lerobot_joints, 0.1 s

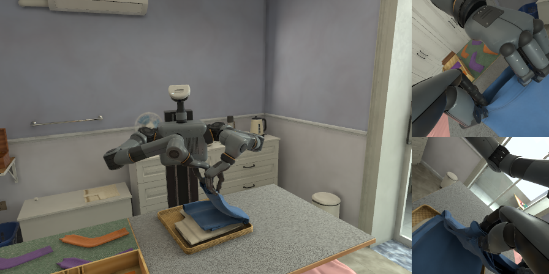R joints 67 48 -48 107 106 -68 -36, 510 33 1046, 4 14 -99, -20 97 13, 0, tips 15 52 121, 25 66 125, 6 69 124, -14 64 121. L joints 74 46 -49 82 102 -78 -38, 631 56 1055, 3 3 -100, -6 100 3, 0, tips 16 -33 123, 23 -47 124, 6 -45 123, -13 -47 121. Torso joints 636. Base. Camera 1703 -196 1541, -95 20 -22, 21 98 -3
{"right_j1.pos": 66.5, "right_j2.pos": 48.0, "right_j3.pos": -47.5, "right_j4.pos": 107.1, "right_j5.pos": 106.2, "right_j6.pos": -68.4, "right_j7.pos": -35.6, "right_grip.pos": 0, "right_thumb_x.pos": 15.0, "right_thumb_y.pos": 51.8, "right_thumb_z.pos": 120.6, "right_index_x.pos": 25.3, "right_index_y.pos": 66.3, "right_index_z.pos": 124.7, "right_middle_x.pos": 5.6, "right_middle_y.pos": 69.2, "right_middle_z.pos": 123.8, "right_ring_x.pos": -14.1, "right_ring_y.pos": 63.6, "right_ring_z.pos": 121.1, "left_j1.pos": 73.8, "left_j2.pos": 45.5, "left_j3.pos": -48.8, "left_j4.pos": 82.3, "left_j5.pos": 102.4, "left_j6.pos": -78.1, "left_j7.pos": -38.0, "left_grip.pos": 0, "left_thumb_x.pos": 16.0, "left_thumb_y.pos": -33.1, "left_thumb_z.pos": 122.7, "left_index_x.pos": 23.5, "left_index_y.pos": -47.0, "left_index_z.pos": 123.8, "left_middle_x.pos": 5.6, "left_middle_y.pos": -44.8, "left_middle_z.pos": 123.4, "left_ring_x.pos": -12.6, "left_ring_y.pos": -47.4, "left_ring_z.pos": 120.7, "t1.pos": 636.3, "forward.pos": 0.0, "left.pos": 0.0, "turn_left.pos": 0.0}

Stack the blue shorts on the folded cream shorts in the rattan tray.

{"right_j1.pos": 61.8, "right_j2.pos": 50.0, "right_j3.pos": -46.3, "right_j4.pos": 106.4, "right_j5.pos": 107.7, "right_j6.pos": -67.8, "right_j7.pos": -41.0, "right_grip.pos": 0, "right_thumb_x.pos": 21.5, "right_thumb_y.pos": 76.7, "right_thumb_z.pos": 105.8, "right_index_x.pos": 23.6, "right_index_y.pos": 46.9, "right_index_z.pos": 118.1, "right_middle_x.pos": 5.6, "right_middle_y.pos": 61.4, "right_middle_z.pos": 121.4, "right_ring_x.pos": -13.6, "right_ring_y.pos": 63.8, "right_ring_z.pos": 120.5, "left_j1.pos": 75.8, "left_j2.pos": 39.7, "left_j3.pos": -52.5, "left_j4.pos": 77.5, "left_j5.pos": 98.7, "left_j6.pos": -78.0, "left_j7.pos": -37.3, "left_grip.pos": 0, "left_thumb_x.pos": 21.0, "left_thumb_y.pos": -64.5, "left_thumb_z.pos": 108.6, "left_index_x.pos": 22.2, "left_index_y.pos": -28.3, "left_index_z.pos": 113.3, "left_middle_x.pos": 5.6, "left_middle_y.pos": -37.1, "left_middle_z.pos": 118.7, "left_ring_x.pos": -13.1, "left_ring_y.pos": -48.1, "left_ring_z.pos": 121.1, "t1.pos": 636.3, "forward.pos": 0.0, "left.pos": 0.0, "turn_left.pos": 0.0}
